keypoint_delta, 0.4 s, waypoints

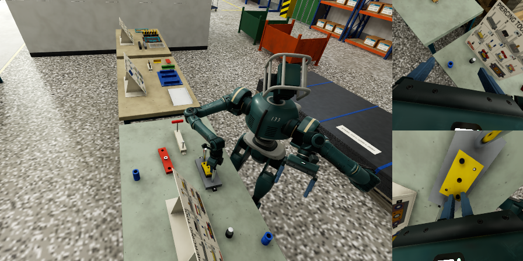R 157 949 769, 0 100 0, 51 0 86, 16. L 422 681 480, -37 75 -56, -84 0 55, 104. Base. Camera 1024, 4 65 76, 100 -6 0

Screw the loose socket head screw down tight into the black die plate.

R500500500514500496488500505 L499500500 B500500500
